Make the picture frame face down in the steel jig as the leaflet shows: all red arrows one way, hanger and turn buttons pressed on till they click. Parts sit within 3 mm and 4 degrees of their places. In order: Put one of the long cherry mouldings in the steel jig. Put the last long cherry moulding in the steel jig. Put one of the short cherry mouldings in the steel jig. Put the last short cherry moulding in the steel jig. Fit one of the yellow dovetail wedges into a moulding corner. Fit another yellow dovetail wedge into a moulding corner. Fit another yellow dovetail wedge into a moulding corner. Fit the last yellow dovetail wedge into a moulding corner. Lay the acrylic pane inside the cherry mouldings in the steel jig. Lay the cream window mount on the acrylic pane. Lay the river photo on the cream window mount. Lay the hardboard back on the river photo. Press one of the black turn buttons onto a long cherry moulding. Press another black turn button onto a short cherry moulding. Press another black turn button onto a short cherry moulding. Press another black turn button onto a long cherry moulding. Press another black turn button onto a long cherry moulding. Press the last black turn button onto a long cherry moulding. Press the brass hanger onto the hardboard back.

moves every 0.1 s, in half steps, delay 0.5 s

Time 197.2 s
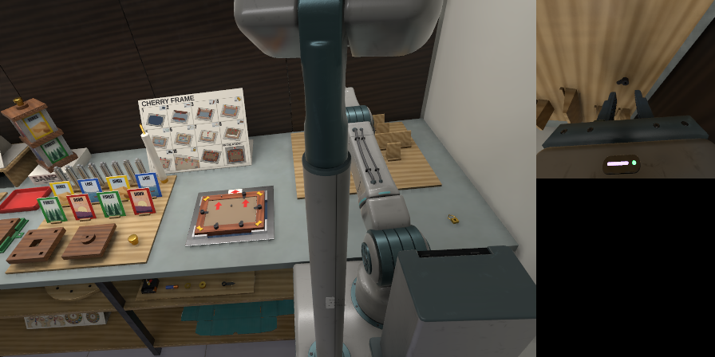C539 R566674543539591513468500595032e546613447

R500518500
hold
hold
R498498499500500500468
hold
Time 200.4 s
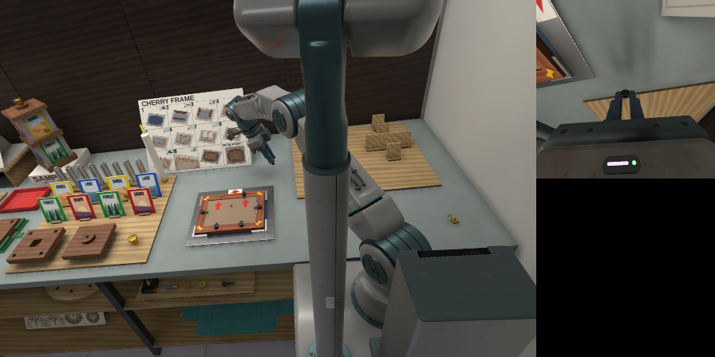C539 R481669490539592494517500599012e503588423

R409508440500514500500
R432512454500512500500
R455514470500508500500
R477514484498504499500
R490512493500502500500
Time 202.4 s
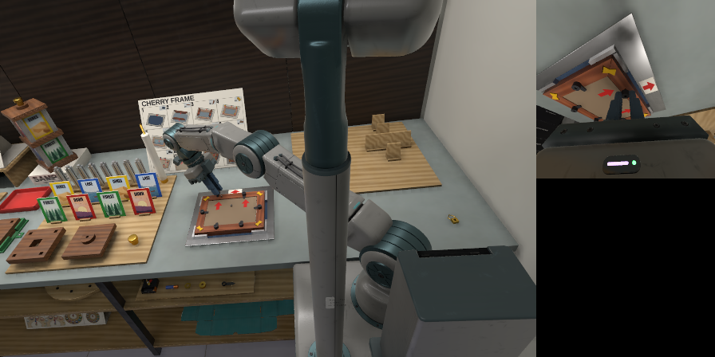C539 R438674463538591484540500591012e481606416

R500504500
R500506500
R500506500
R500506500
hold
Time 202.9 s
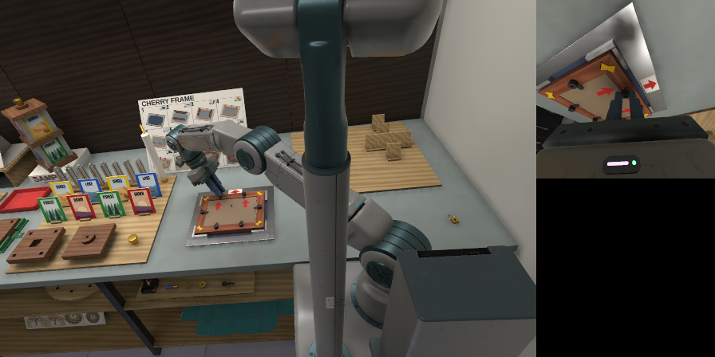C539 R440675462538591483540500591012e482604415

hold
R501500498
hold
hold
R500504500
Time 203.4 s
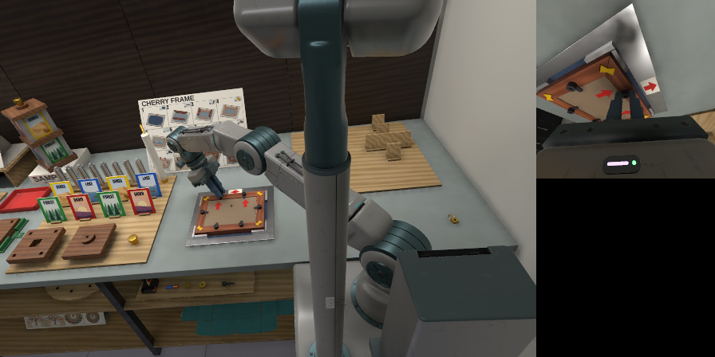C539 R440676462538591483540500591012e482604416

R502508501
R502510501
R502510501
hold
hold
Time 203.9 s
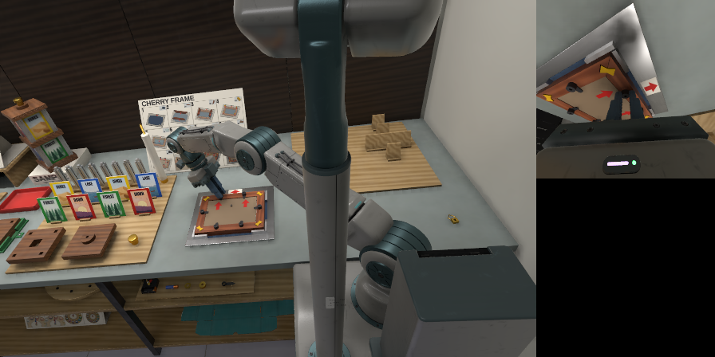C539 R440677462538591483540500591012e482604416

R500502500
R500496500
hold
hold
hold
hold
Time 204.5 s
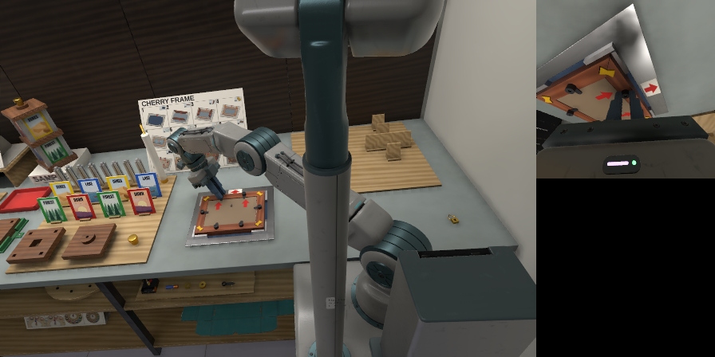C539 R440677462538591483540500591012e482605416

hold
R500500500
R500504500500500500516
hold
hold
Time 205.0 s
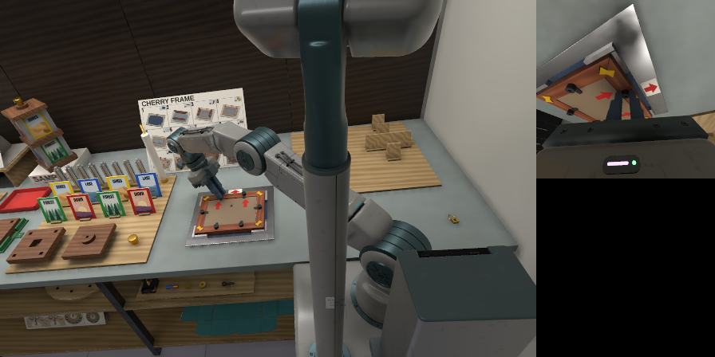C539 R440677462538591483540500591012e482604416

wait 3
R505484498500500500510
R518468496500502500500
R551466488502508501500
R585476479504514502500
R612484470504518505500
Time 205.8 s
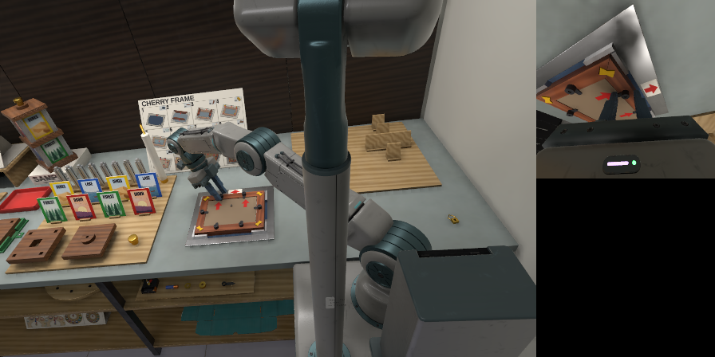C539 R440678462538591483540500591028e482605416

R623490466504520505500
R627496466505520503500
R625498467504520502500
R626498466503520504500e566434464
R627498466503520504500
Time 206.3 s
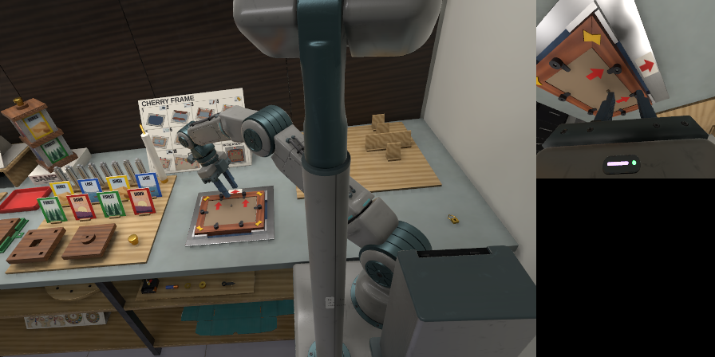C539 R456671457535592482548499588038e494583412

R627498466504520502500
R626498468502520501500
R626498468502520501500
R626500468502520501500
R626500468502520501500
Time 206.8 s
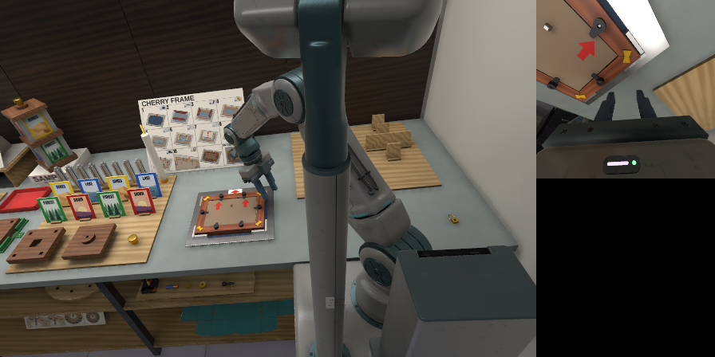C539 R490671448528594480564497577038e513563402

R626498468502522501500
R627498466501522503500
R627498466501520503500
R626500468502520501500
R625500467500520500500
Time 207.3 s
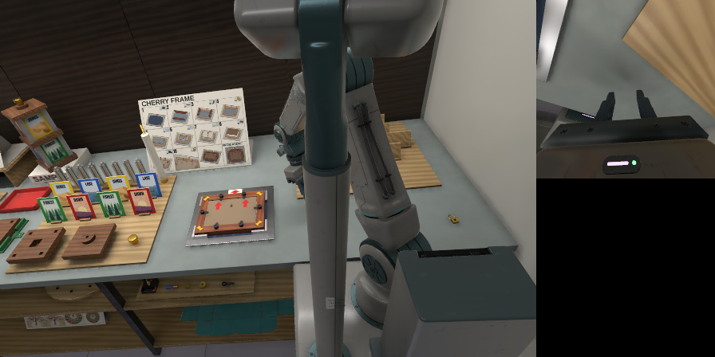C539 R524671439522595477577497563038e529553394

R626500466500520500500
R627498466500520500500
R627498466500520500500
R626500468500520500500
R628502469500520500500
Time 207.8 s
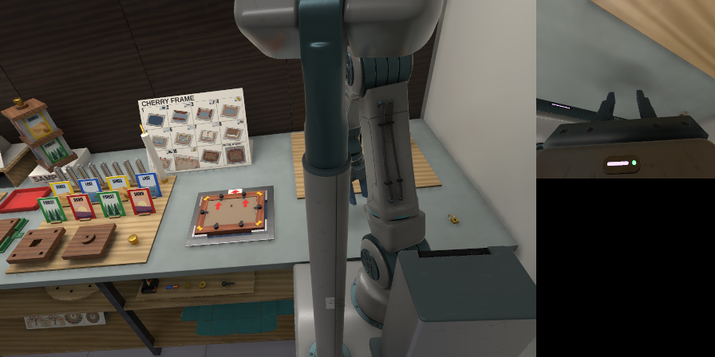C539 R557671429515595474588498547038e543548388

R626504468500520500500e538512531
R620510467498520499500e541518539
R609514473498518499500e544522541
R584520480500514500500
R556522488500508500500
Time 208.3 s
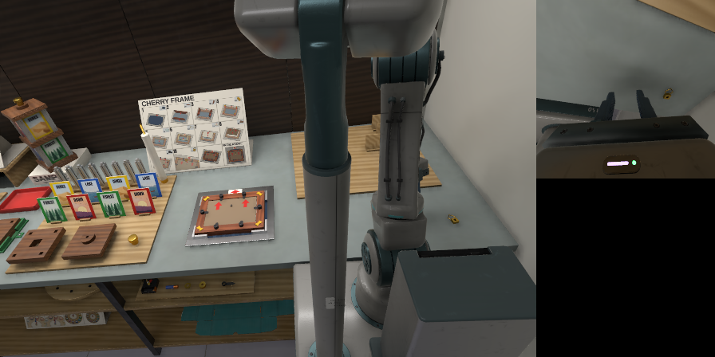C539 R591671420509596473596500530038e554548388

R526520493
R510514498
R500508500
R500504500
R500502500
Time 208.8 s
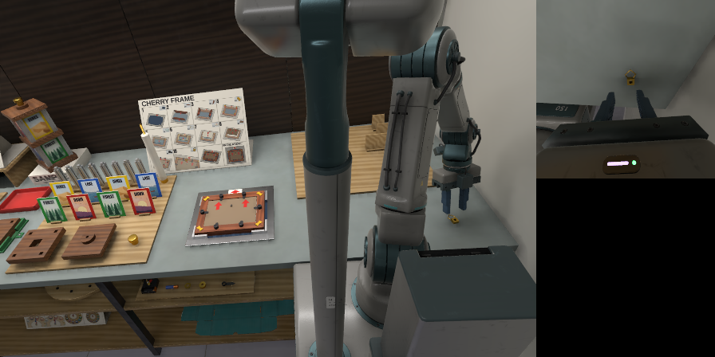C539 R616675413504596471599501515038e565553397

hold
hold
R499516502
R497534501
R498538499
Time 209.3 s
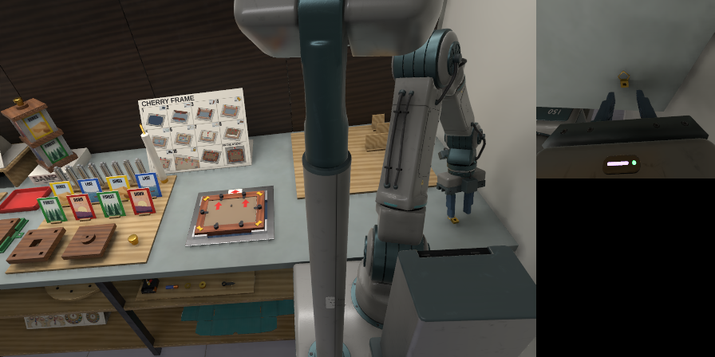C539 R617677412504596471599500515038e566555399

R500530500
R500516500
hold
hold
R500498500500500500462
R500500500
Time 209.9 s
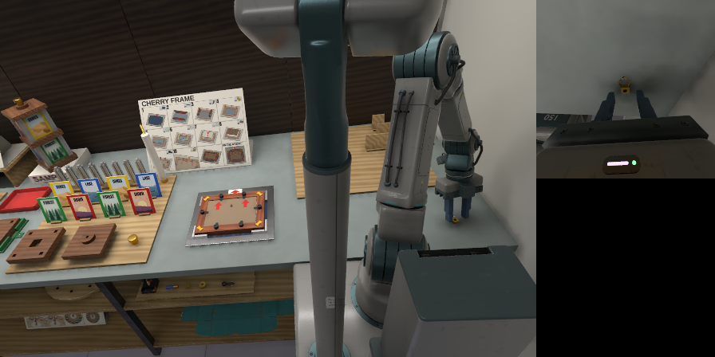C539 R617683412504595471599500515038e568558404

hold
hold
hold
hold
R497480501
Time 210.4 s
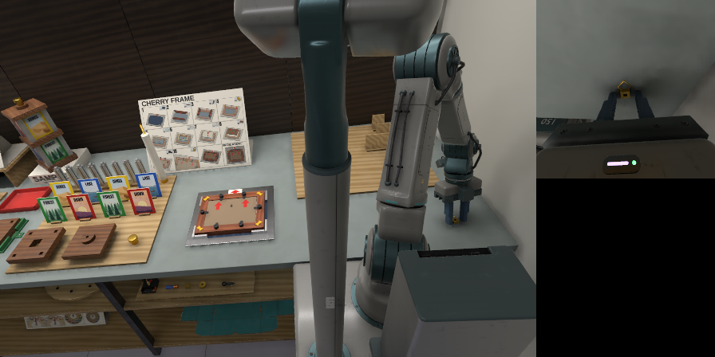C539 R617685412504595471599500515015e569558404

R492458503
R462442508500502500500
R429440515
R398452519500504500500
R380468524500504500500
R370484525500504500500
R367494526499504502500
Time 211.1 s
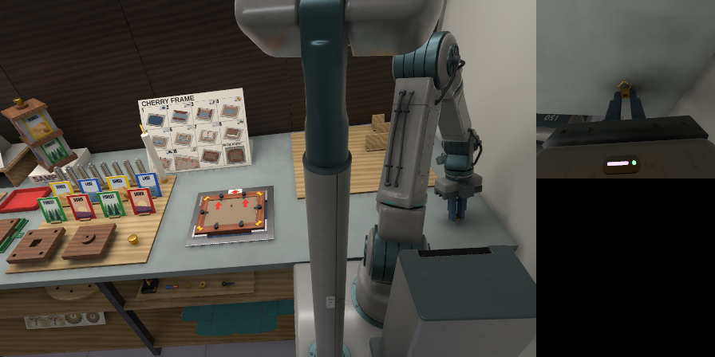C539 R615679413504596471599500515015e564554399

R367498526499504502500
R367500526499504502500
R367502526499504502500
R367502526501506503500
R366502528
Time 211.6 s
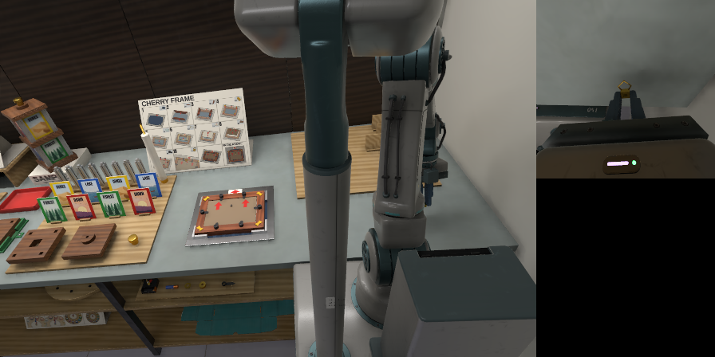C539 R586670419504596471599499512015e551548387

R366502528500504500500
R366502528500504500500
R367502526501506503500
R367502526e448518523
R367502526499504502500
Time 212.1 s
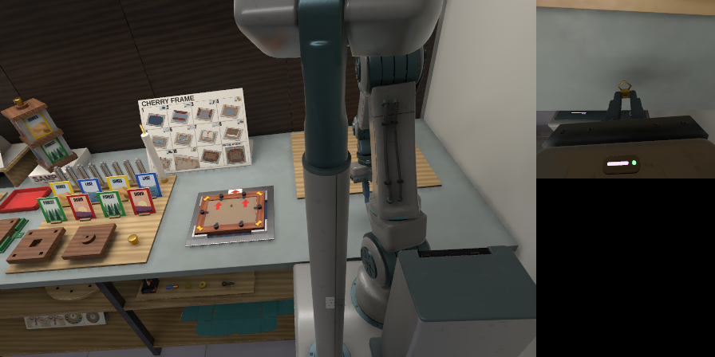C539 R551670427503596471600500508015e542548387

R365502527499504502500
R367502526501504503500
R369502527501504503500
R367502526500506500500
R367502526
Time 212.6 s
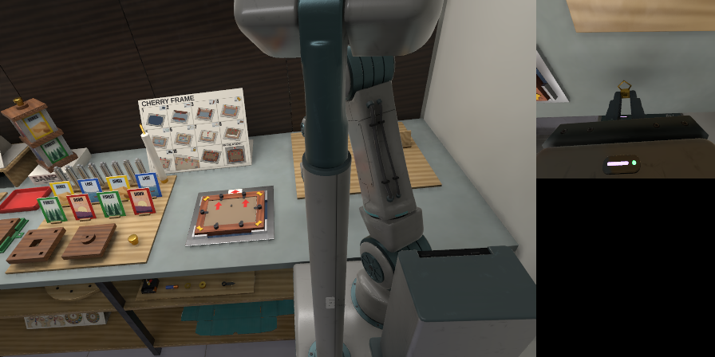C539 R516670434502596471600499505015e529552393

R369504527501504503500
R375506526501504503500
R384510524
R409514519500504500500
R437516513
